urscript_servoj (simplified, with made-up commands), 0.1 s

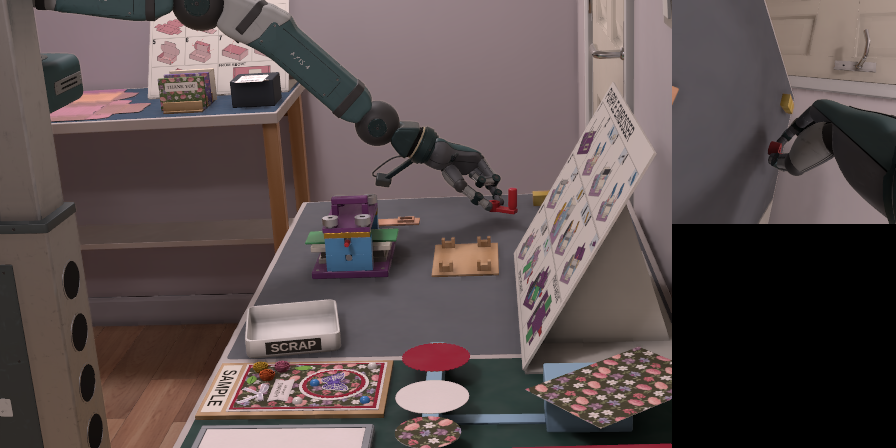R joints 82 88 47 -15 -61, 156 -797 39, -44 -61 -66, 79 -61 4, 6, tips 15 31 124, 16 60 125, 7 44 65. Torso joints 755. Base. Camera -1689 -891 591, 94 19 -30, 17 -98 -8
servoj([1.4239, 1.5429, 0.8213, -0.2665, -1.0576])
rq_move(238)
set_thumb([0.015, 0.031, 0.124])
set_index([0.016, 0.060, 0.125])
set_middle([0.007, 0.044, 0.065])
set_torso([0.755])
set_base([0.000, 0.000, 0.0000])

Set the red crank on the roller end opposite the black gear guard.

servoj([1.4237, 1.4216, 1.0697, -0.3914, -1.0570])
rq_move(255)
set_thumb([0.017, 0.046, 0.119])
set_index([0.018, 0.045, 0.120])
set_middle([0.007, 0.045, 0.063])
set_base([0.000, 0.000, -0.0002])
